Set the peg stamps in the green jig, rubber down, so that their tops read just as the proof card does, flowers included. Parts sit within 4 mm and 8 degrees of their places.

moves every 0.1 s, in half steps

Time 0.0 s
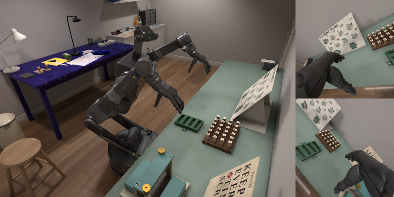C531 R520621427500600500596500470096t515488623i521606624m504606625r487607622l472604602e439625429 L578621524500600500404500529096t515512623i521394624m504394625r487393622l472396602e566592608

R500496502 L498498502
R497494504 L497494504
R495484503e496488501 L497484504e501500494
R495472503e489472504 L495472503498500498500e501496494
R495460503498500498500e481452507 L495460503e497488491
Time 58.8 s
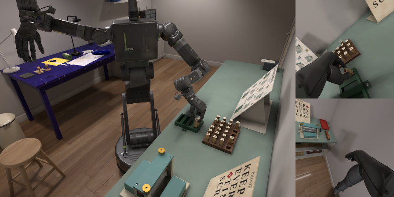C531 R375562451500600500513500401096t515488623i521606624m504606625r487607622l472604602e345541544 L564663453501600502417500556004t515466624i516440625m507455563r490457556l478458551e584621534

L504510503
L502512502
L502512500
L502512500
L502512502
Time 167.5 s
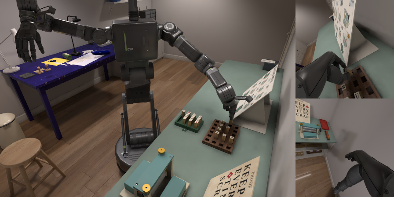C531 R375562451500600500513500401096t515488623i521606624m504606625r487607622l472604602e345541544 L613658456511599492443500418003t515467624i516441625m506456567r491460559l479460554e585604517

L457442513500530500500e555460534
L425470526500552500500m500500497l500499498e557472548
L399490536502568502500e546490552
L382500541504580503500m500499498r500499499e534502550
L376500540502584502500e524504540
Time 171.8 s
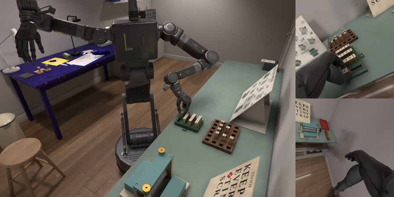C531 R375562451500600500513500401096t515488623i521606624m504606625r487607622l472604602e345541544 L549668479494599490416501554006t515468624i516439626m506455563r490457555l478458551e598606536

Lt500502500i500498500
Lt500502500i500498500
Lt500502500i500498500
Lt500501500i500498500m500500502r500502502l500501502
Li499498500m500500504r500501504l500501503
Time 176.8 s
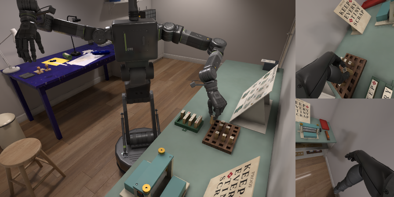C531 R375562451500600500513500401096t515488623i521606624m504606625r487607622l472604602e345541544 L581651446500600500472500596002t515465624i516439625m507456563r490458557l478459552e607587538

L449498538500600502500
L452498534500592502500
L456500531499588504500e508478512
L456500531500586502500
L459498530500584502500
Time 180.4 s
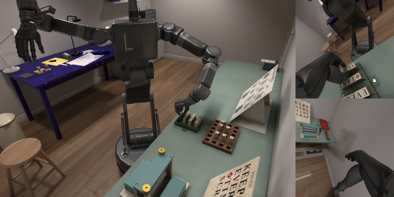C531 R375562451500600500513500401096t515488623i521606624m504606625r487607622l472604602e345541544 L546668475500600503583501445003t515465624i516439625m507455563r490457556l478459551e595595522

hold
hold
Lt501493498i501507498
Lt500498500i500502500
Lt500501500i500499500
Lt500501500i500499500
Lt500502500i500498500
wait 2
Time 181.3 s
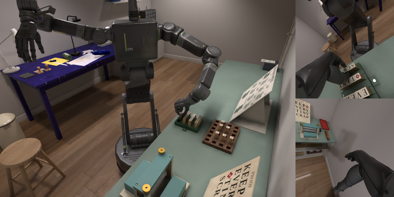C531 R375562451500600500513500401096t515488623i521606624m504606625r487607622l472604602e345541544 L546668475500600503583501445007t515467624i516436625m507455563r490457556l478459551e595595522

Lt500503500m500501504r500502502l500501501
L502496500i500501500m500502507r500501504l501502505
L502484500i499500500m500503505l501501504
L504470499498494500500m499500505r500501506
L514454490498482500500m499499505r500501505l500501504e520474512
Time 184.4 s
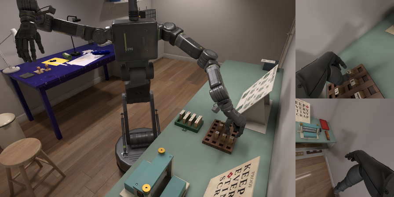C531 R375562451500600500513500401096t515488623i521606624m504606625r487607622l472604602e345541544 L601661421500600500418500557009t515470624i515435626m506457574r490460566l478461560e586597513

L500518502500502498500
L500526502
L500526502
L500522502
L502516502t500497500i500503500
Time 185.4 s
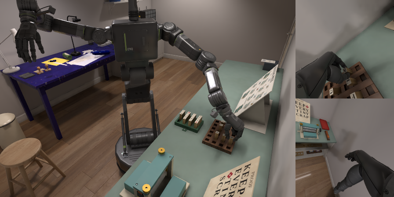C531 R375562451500600500513500401096t515488623i521606624m504606625r487607622l472604602e345541544 L601668422501600500418501557004t515467625i516439626m506457574r490460566l478461560e584600513

L502498500t501488495i502512495l501499497
L502488500m500500497r500500497e506490501
L500472502t501487496i502512496m500500497r500500497l501500497e514482502
L502442502m500500497r500500497
L497420504500504502500m500500497r500500497l500500498
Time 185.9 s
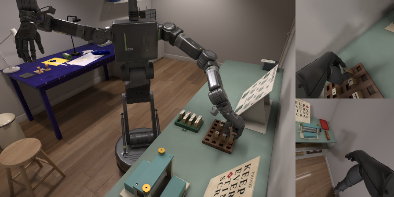C531 R375562451500600500513500401096t515488623i521606624m504606625r487607622l472604602e345541544 L601663421501600500418501557003t515466624i516440625m506456570r490460561l479461555e586597513

L490420511500518502500t501488497m500500497r500500497l500500498
L476438522500536500500
L459468538500564500500m500500497r500499497l500499498
L443488547500588502500e562482575
L436498558500604502500m500500497l500499498
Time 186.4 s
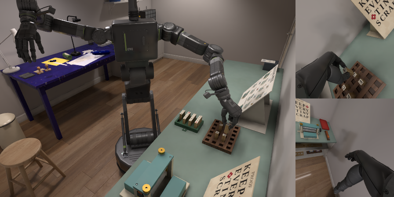C531 R375562451500600500513500401096t515488623i521606624m504606625r487607622l472604602e345541544 L595651426501600500440501580003t515466624i516440625m506456566r490459558l479460553e598591525

L432498557500606502500
L432500557500606502500m500499498r500499499l500499499
L434500554502604502500e523478534
L437498552500600502500e515482521
L437498548500596502500t502488496r499498499
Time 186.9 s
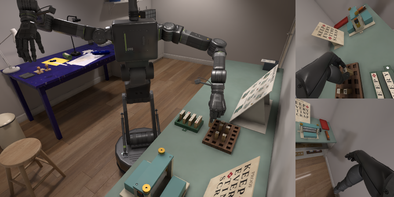C531 R375562451500600500513500401096t515488623i521606624m504606625r487607622l472604602e345541544 L578651440501600500523499597003t515466624i516440625m506455563r490458556l478459551e606586536

L435500550502598502500
L435500552502604502500
L430498555502610502500
L428500557502612502500
L428500557502610502500e470514450
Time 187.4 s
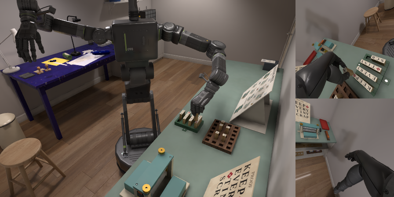C531 R375562451500600500513500401096t515488623i521606624m504606625r487607622l472604602e345541544 L560651454501600500593499537003t516466624i516440625m506455563r490457556l478458551e604590533

L428500557504608503500e463510443
L430498555504608501500e459508440
L435500552502602500500e455510440
L446510542502582500500e461510453
L462522530502556500500
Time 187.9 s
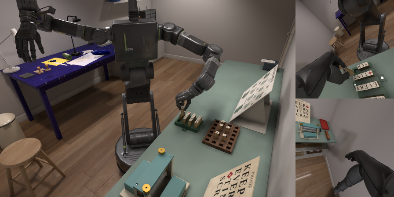C531 R375562451500600500513500401096t515488623i521606624m504606625r487607622l472604602e345541544 L544651467501600501589500454003t516466624i516440625m506455563r490457556l478458551e595592520

L486538522502530500500
L505550521
L513548520
L510530514500500500500
L505514507
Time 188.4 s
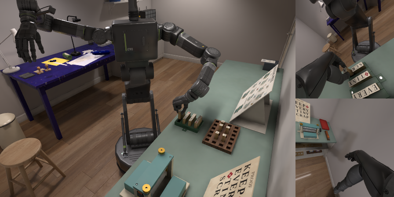C531 R375562451500600500513500401096t515488623i521606624m504606625r487607622l472604602e345541544 L543661471501600502582500443003t516466624i516440625m506455563r490457556l478458551e593596520

L502504502
hold
hold
hold
hold
L506502503502500502500
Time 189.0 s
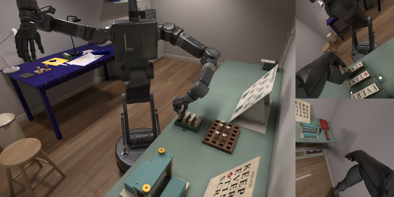C531 R375562451500600500513500401096t515488623i521606624m504606625r487607622l472604602e345541544 L543662471501600502582500443003t516466624i516440625m506455563r490457556l478458551e593597520

L507506505504500503500
L506510503
L502510502
L502510502
L502510502
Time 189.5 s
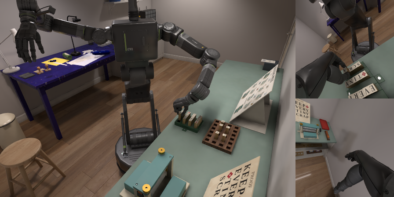C531 R375562451500600500513500401096t515488623i521606624m504606625r487607622l472604602e345541544 L544664472500600503582502443003t516466624i516440625m506455563r490457556l478458551e592598520

L502512502
L502512502
L502510502498500498500
L502508502496500497500
L502506502
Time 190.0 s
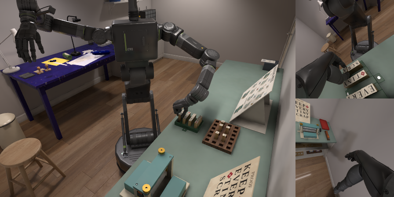C531 R375562451500600500513500401096t515488623i521606624m504606625r487607622l472604602e345541544 L544667472501600502582500443003t516466624i516440625m506455563r490457556l478458551e592599520

L502506502
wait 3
Lt501491497i501509497
Lt500497499i500503499
Lt500501500i500499500
Lt500501500i500499500
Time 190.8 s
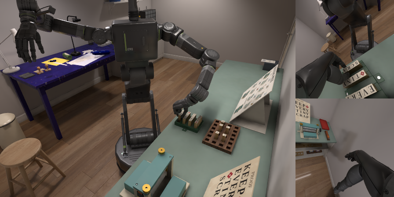C531 R375562451500600500513500401096t515488623i521606624m504606625r487607622l472604602e345541544 L544668472501600502582500443005t515467624i515439626m506455563r490457556l478458551e592599520

Lt500502500i500498500
Lt500502500i500498500
Li500498500
Lm500500502r500501502l500501501
L502496500t500501500
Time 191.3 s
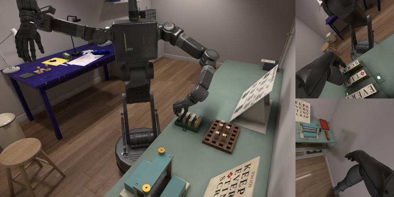C531 R375562451500600500513500401096t515488623i521606624m504606625r487607622l472604602e345541544 L544668472501600502582500443008t515469624i516436626m506455563r490457556l478458551e592599520

L502486500l500500501
L504474501500496500500m500502503r500500502l501500502
L511458498500484500500m500501504r500500504l501502503
L520450491500468500500m500500503r500500504l501502505
L537460482500440500500t500501500m500500502r500502506l500500503e541474543
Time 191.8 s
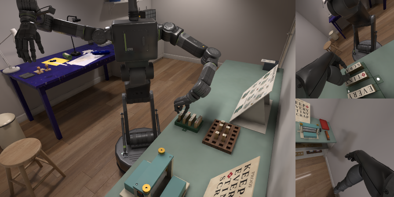C531 R375562451500600500513500401096t515488623i521606624m504606625r487607622l472604602e345541544 L545661471501600502588500452009t515470624i516436626m507456568r490458561l478461555e595596523

L553480476500414500500m500500502r500502504l500500503e549476559
L563494474498396500500m500500502r500501503e551480573
L565500472498390502500m500500502r500500502l501501502e548478577
L566500470498388502500m500500502l501500502e542476576
L566500470498390500500m500500502
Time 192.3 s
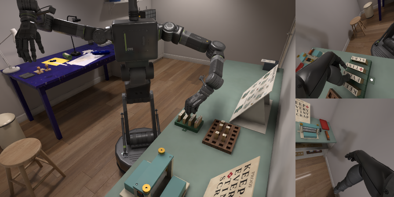C531 R376562451500600500513500401096t515488623i521606624m504606625r487607622l472604602e345541544 L560659465500600502595499532010t515471624i516436626m507457571r490459566l479461559e606591539

L560498471498396500500m500500502
L555498473498404500500m500500502
L551500474498410500500m500500502
L551500476498412500500e506502523
L549500476498412500500e498526522
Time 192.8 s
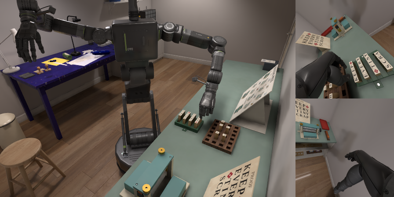C531 R375562451500600500513500401096t515488623i521606624m504606625r487607622l472604602e345541544 L573659458499600501541499591010t515471624i516436626m507457574r490459566l479461560e610587548

L553500472498404498500e487554516
L562500470498394498500e478562500
L566500468500388498500
L568502467500386498500
L560506467501394496500
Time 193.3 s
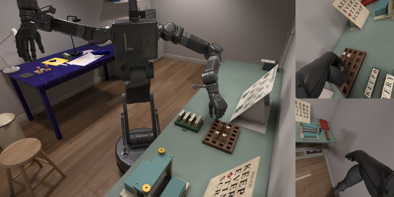C531 R375562451500600500513500401096t515488623i521606624m504606625r487607622l472604602e345541544 L588659451499600500457499590010t515471624i516436626m507457574r490459566l479461560e605599547

L553512472501404496500
L537514482501432496500
L524512492500460498500
L511508498500482498500
hold
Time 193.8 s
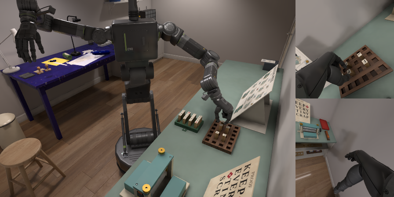C531 R375562451500600500513500401096t515488623i521606624m504606625r487607622l472604602e345541544 L596661447500600499418500557010t515471624i516436626m507457574r490459566l479461560e598606538

hold
hold
hold
L500508500502500500500
L500516500
L500526500502502500500
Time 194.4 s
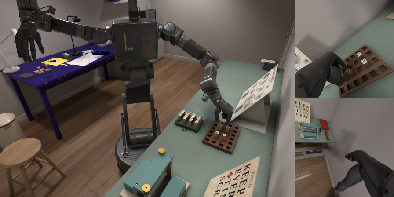C531 R375562451500600500513500401096t515488623i521606624m504606625r487607622l472604602e345541544 L596663447500600500418500557010t515471624i516436626m507457574r490459566l479461560e597607537

L500528500
L500524500e498504498
L500516502t500498500i500504500e500500498
L502506500t500496500i500506500
Lt500496500i500506500
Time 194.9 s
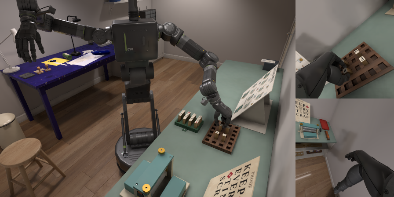C531 R375562451500600500513500401096t515488623i521606624m504606625r487607622l472604602e345541544 L596668447500600501418500557006t515469624i516439626m507457574r490459566l479461560e597608537

Lt500496500i501506500
Lt500498499i501505498
L500500502t501493498i502509497m500500498r500500498l500500498
Lt501488496i502512495m500500497r500500497
Lm500500497l501500497
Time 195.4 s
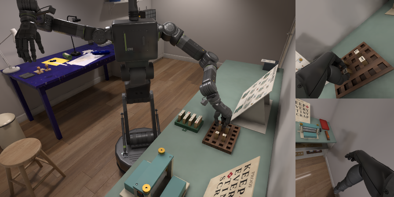C531 R375562451500600500513500401096t515488623i521606624m504606625r487607622l472604602e345541544 L596668446500600501418500557005t515469624i516442626m507457573r490459565l479461559e597608537

L502498500t501487496i501512496m500500497r500500497
L502488500m500500497r500500497l501499497
L502472500m500500497
L500442500t502488497i502512496m500500497r500500497l500500498
L498422502500504500500m500500497l500500498
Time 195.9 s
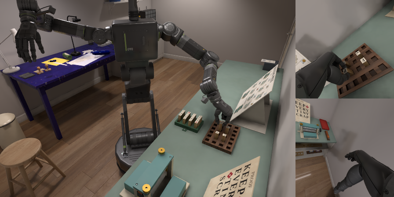C531 R375562451500600500513500401096t515488623i521606624m504606625r487607622l472604602e345541544 L596663447500600501418500557004t515468624i516442626m507456568r490460561l479460554e598606537

L491420505500518500500
L478442511500536500500m500500497r500499497l500499498
L461466514500564500500
L446486519500588502500
L437498524500602502500m500499498r500499499l500499499e534460548
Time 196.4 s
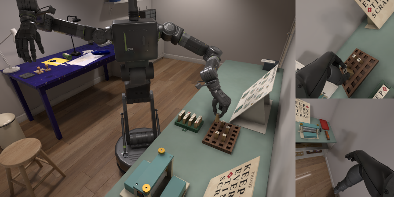C531 R375562451500600500513500401096t515488623i521606624m504606625r487607622l472604602e345541544 L589651449501600501447500585004t515468624i516442626m507456564r490459557l478459552e604599544

L433500525500606502500
L433500523500608502500
L434500521500606502500r500499499
L436500520499604504500
L438498518499600504500
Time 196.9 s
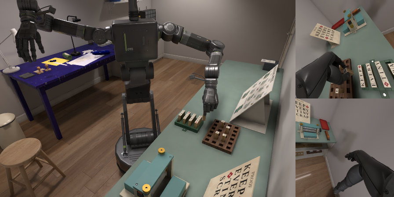C531 R375562451500600500513500401096t515488623i521606624m504606625r487607622l472604602e345541544 L572651454501600501532499595004t515468624i516442626m507455563r490457556l478458551e609592549

L438500520502602502500
L434500521502608502500e480514452
L431500523502610502500
L430498521502610502500
L429498523502610502500
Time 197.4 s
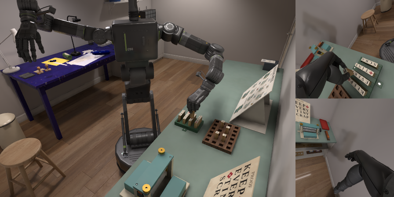C531 R375562451500600500513500401096t515488623i521606624m504606625r487607622l472604602e345541544 L556651460501600501594499534004t515468624i516442626m507455563r490457556l478458551e603596537

L431498523502610502500
L434500521502604500500
L438502520502598500500e439504419
L453512516502578500500
L469524513502552500500
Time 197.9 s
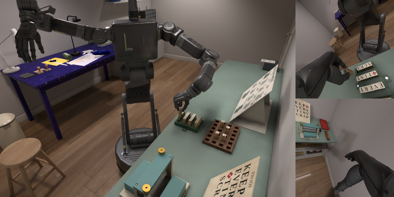C531 R375562451500600500513500401096t515488623i521606624m504606625r487607622l472604602e345541544 L541651464501600501588500452004t515468624i516442626m507455563r490457556l478458551e590599519

L491540515502524498500
L507550519
L515544519500502500500
L510528514
L505512507
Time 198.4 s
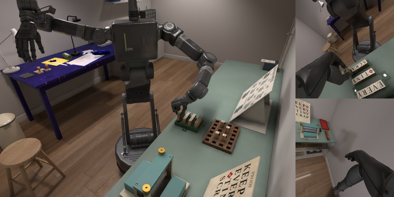C531 R375562451500600500513500401096t515488623i521606624m504606625r487607622l472604602e345541544 L541661468501600502582500443004t515468624i516442626m507455563r490457556l478458551e588603519

hold
hold
hold
hold
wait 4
L504500503
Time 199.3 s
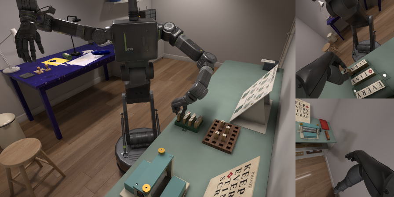C531 R375562451500600500513500401096t515488623i521606624m504606625r487607622l472604602e345541544 L541662468501600502582500443004t515468624i516442626m507455563r490457556l478458551e588603519

L503502507499500496500
L502504511499498494500
L501508508
L501510504
L502512502
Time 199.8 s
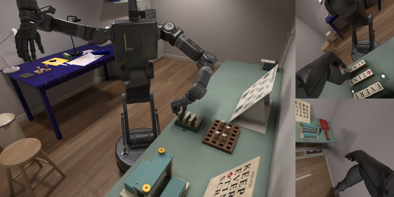C531 R375562451500600500513500401096t515488623i521606624m504606625r487607622l472604602e345541544 L541664469504600501583497444004t515468624i516442626m507455563r490457556l478458551e588603520

L502512502
L502512502
L502510502
L502510502498500498500
L502510502497500495500
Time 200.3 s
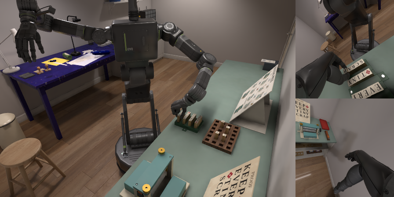C531 R375562451500600500513500401096t515488623i521606624m504606625r487607622l472604602e345541544 L541667469505600501583496444004t515468624i516442626m507455563r490457556l478458551e588605520

L499508504
hold
hold
L504500501
hold
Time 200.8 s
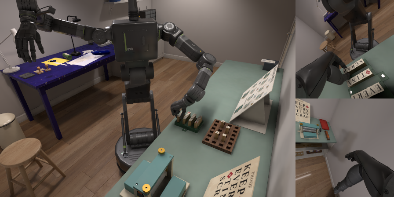C531 R375562451500600500513500401096t515488623i521606624m504606625r487607622l472604602e345541544 L541668469506600500582495444004t515468624i516442626m507455563r490457556l478458551e588605520

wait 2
Lt501494498i501506498
Lt500499500i500501500
Lt500501500i500499500
Lt500502500i500498500
Lt500502500
Lt500503500i499497500
Lm500500501r500500501
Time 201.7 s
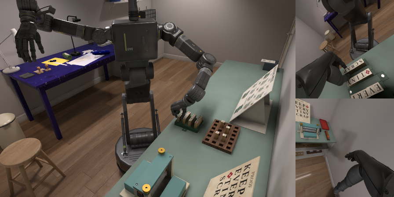C531 R375562451500600500513500401096t515488623i521606624m504606625r487607622l472604602e345541544 L541668470506600500582495444010t515471624i515438626m507455563r490457556l478458551e588605520

Lt501500500i499497500m500500502r500502504l500500503
Lt500499500m500501507r500501504l500501503
Lm499500505
L502492502m500503505r500502503l501502504
L502482502m500502504r500502504l501501503
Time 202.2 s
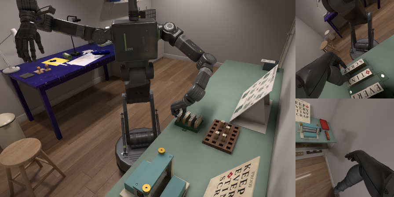C531 R375562451500600500513500401096t515488623i521606624m504606625r487607622l472604602e345541544 L541667470506600500582495444010t515471624i515435626m507457569r490460561l478460556e588605520

L510456504500496502500t500504500i500496499m500501504
L523426506500488502500t500510500i500490499l500500502
L551402511500472502500t500515500i500485500r500500502e557452538
L586396518500454502500t500516500i500484500m500499502l500500502e576442567
L613402527499438504500e584438593
